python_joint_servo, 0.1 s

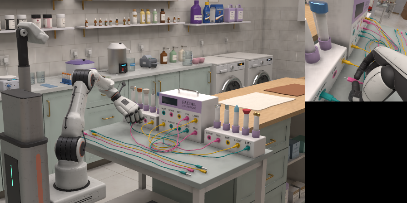R joints -34 30 80 -71 93 118, 693 219 46, 42 2 -91, 1 -100 -2, 0, tips 24 52 154, 26 78 157, 9 64 89, -14 61 80, -31 59 72. Torso joints 309. Base. Camera -1011 -1597 746, 69 69 -22, 70 -71 0
arm.servo_j([-0.601, 0.529, 1.397, -1.245, 1.625, 2.054])
arm.gripper.move(0.000)
arm.move_thumb(0.024, 0.052, 0.154)
arm.move_index(0.026, 0.078, 0.157)
arm.move_middle(0.009, 0.064, 0.089)
arm.move_ring(-0.014, 0.061, 0.080)
arm.move_little(-0.031, 0.059, 0.072)
torso.move(0.309)
base.move(0.000, 0.000, 0.000)

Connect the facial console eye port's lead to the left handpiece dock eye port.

arm.servo_j([-0.591, 0.559, 1.367, -1.249, 1.613, 2.062])
arm.move_thumb(0.025, 0.060, 0.150)
arm.move_index(0.027, 0.071, 0.153)
arm.move_middle(0.009, 0.063, 0.090)
arm.move_ring(-0.014, 0.062, 0.079)
arm.move_little(-0.030, 0.059, 0.073)
